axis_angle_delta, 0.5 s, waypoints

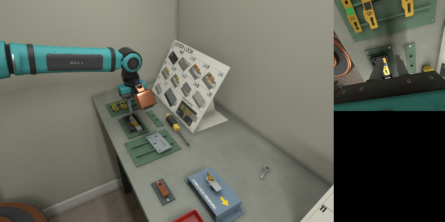R 745 -308 58, 0 0 -100, 88 -47 0, 33. Camera 189 -865 574, 68 47 -57, 56 -83 -2

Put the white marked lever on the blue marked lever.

position: 11.7 7.3 -0.7; rotation: 0.58 -0.82 0.00 0.2
